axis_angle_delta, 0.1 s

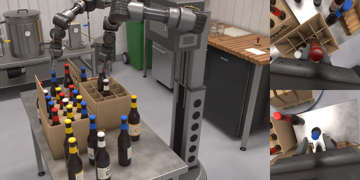R 711 -277 300, 26 1 -97, 4 -100 0, 50. L 454 -94 306, 20 -15 -97, -68 -74 -2, 33. Base. Camera 980 1502 988, -38 -81 -44, -91 42 0

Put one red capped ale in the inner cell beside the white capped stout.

right position: 0.0 0.0 0.0
left position: 0.1 0.1 -1.7; rotation: -0.82 0.58 0.00 0.7; gripper: 0.0
